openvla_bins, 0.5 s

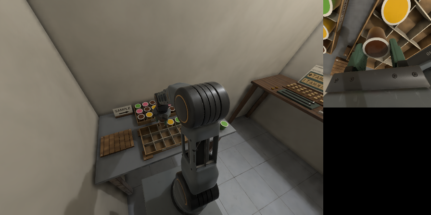R 2 86 710, 1 72 70, 90 29 -31, 50. Camera 662, 0 -72 -70

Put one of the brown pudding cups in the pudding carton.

128 136 135 128 128 128 129
